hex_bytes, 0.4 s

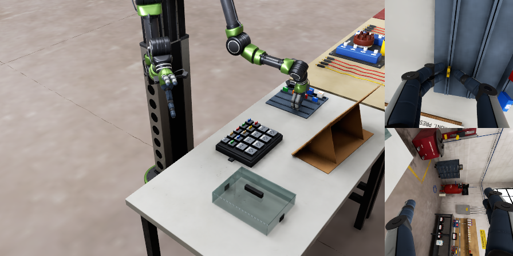R -100 707 1165, 22 17 -96, 4 -99 -17, 126, tips 0 -75 146, 12 74 147, -12 74 147. L 508 1113 1714, -7 99 -8, 65 11 75, 16, tips 0 17 145, 12 -16 147, -12 -16 147. Base. Camera 1966, -2 58 81, 100 4 0

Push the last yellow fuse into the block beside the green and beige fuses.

800800800800800800000800800800800800800800800800800800800800800800FB38007A280080085E8018008707F4800800800
